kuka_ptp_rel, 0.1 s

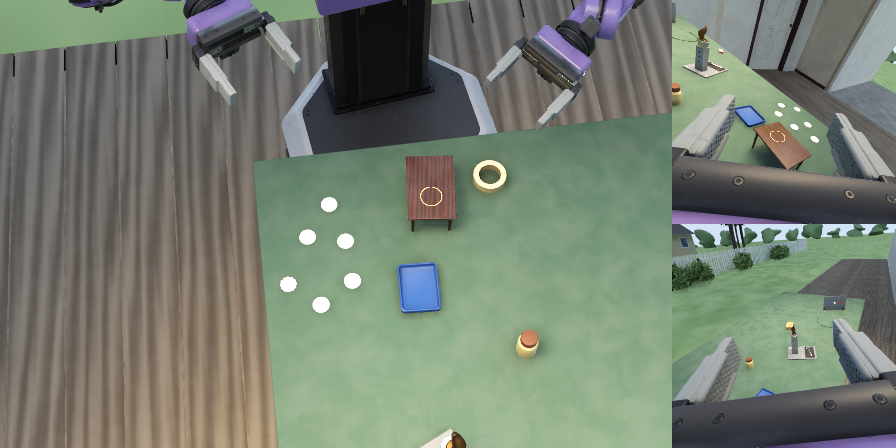R joints 131 98 94 131 74 52 4, 468 -310 421, 94 35 -7, 35 -93 12, 94. L joints 139 71 37 137 106 -12 6, 471 79 210, 54 -84 -7, -82 -55 17, 94. Torso joints 618. Camera 1352 -365 1706, -44 7 -89, 24 97 -4

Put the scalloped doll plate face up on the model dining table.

; hold
